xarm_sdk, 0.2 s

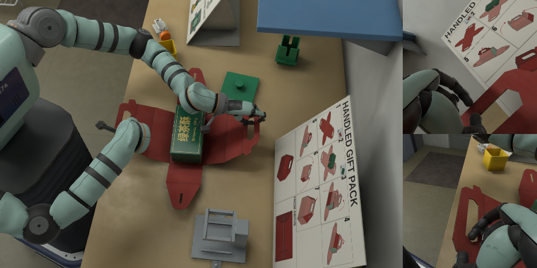R 321 154 82, -53 -22 -82, -5 97 -22, 11, tips 15 22 91, 15 54 92, 6 38 55. L 667 364 91, 54 22 -81, -75 -31 -58, 5, tips 15 -27 91, 16 -52 92, 5 -37 53. Base. Camera 820 -264 1090, -24 45 -86, 89 45 -2
right.set_servo_cartesian([320.9, 153.8, 81.8, -164.8, -32.0, 174.9])
right.set_gripper_position(118)
right.move_thumb(14.8, 22.0, 91.3)
right.move_index(14.6, 54.1, 92.1)
right.move_middle(5.5, 37.6, 54.5)
left.set_servo_cartesian([667.0, 364.0, 91.4, -144.4, -0.1, -67.7])
left.set_gripper_position(57)
left.move_thumb(15.0, -26.9, 91.4)
left.move_index(15.8, -52.3, 91.9)
left.move_middle(5.2, -37.4, 52.6)
base.move(0.0, 0.0, 0.0)

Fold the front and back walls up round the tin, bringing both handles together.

right.set_servo_cartesian([331.8, 157.7, 98.1, -160.7, -37.8, 172.6])
right.set_gripper_position(0)
right.move_thumb(14.7, 33.5, 85.8)
right.move_index(16.6, 42.6, 86.5)
right.move_middle(5.5, 38.0, 53.7)
left.set_servo_cartesian([656.4, 359.6, 107.6, -137.6, 0.1, -67.8])
left.set_gripper_position(0)
left.move_thumb(15.6, -37.3, 85.6)
left.move_index(16.9, -42.2, 86.6)
left.move_middle(5.2, -37.5, 52.5)
